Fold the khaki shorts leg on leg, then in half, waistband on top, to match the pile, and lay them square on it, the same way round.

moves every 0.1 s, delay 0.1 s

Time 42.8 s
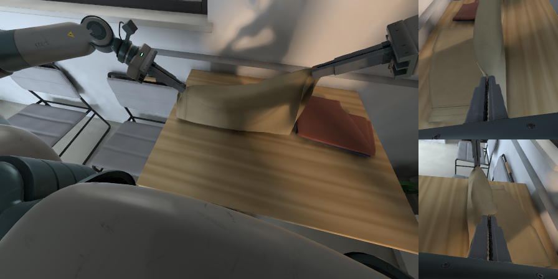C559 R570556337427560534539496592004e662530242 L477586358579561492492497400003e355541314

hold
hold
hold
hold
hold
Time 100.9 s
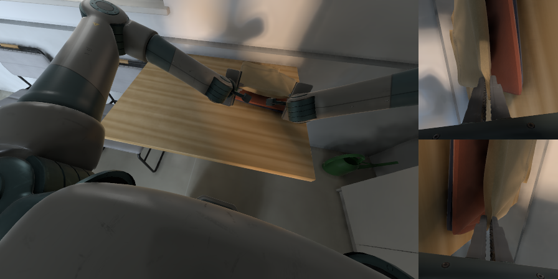C559 R592610371539554575519416550007e632527294 L538610390545553572481584450007e432541361

R497504490 L497504490
R497503491 L497503492
R498502493501500500500 L498502493501499500500
L498501495
R499500497
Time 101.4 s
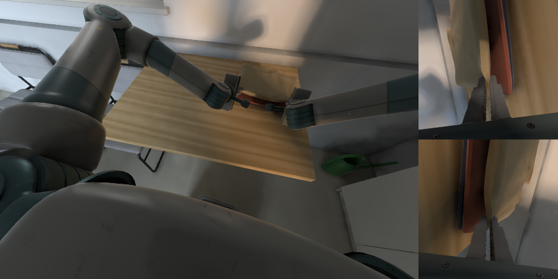C559 R592612368538553576519415549007e633529294 L537612387545552573481585451008e433543362

hold
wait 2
R499499498 L499500498
R499500496 L499501496
R498501495 L498501495
R499501495500500500507 L498501495500500500507
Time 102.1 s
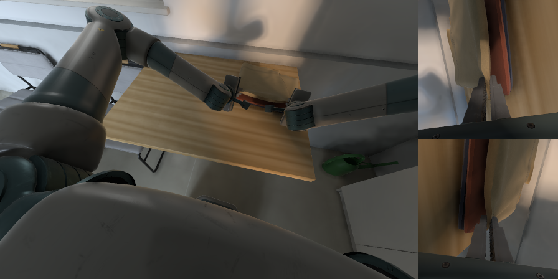C559 R591612367538552576519415549007e632530294 L537612386545552573481585451008e433543362

R499499497 L499500497
R500497499500500500509 L499500498499501500508
R500496501 L500498499
R501496501499500500508 L500499499499500500508
R501495502 L500497500
